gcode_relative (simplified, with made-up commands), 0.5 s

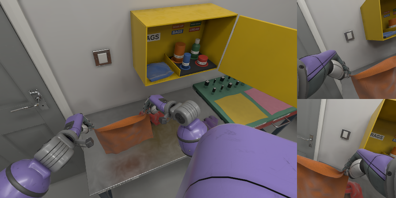R 597 -168 284, 32 34 -88, 94 0 34, 0, tips 13 48 123, 21 56 126, 4 56 125, -12 49 119. L 598 77 292, 32 -34 -88, -94 1 -34, 0, tips 12 -44 124, 21 -48 125, 5 -49 125, -13 -47 122. Base. Camera 169 12 824, 65 -28 -70, -38 -93 2

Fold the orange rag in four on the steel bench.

T1 G91 G1 X63.3 Y32.5 Z-20.5 A0.3 B-2.5 C-0.2 S0.3
T2 G91 G1 X63.1 Y33.4 Z-13.4 A0.0 B-2.8 C0.3 S0.0
